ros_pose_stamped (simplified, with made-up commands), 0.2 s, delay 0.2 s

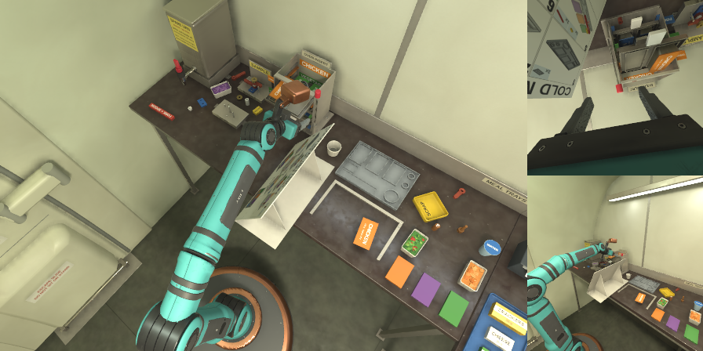R 707 11 1172, 86 -14 -50, 16 99 0, 80. Base. Camera 76 -260 2041, 39 27 -88, 46 -88 -6
pose: {position: {x: 0.7070, y: 0.0110, z: 1.1721}, orientation: {x: 0.070, y: 0.862, z: -0.039, w: 0.500}}
gripper: {position: 0.0799}
base: {forward: 0.0000, left: 0.0000, turn_left: 0.000}

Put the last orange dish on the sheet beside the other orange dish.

pose: {position: {x: 0.6362, y: -0.1100, z: 1.1822}, orientation: {x: 0.047, y: 0.874, z: -0.025, w: 0.483}}
base: {forward: -0.0001, left: 0.0000, turn_left: 0.000}
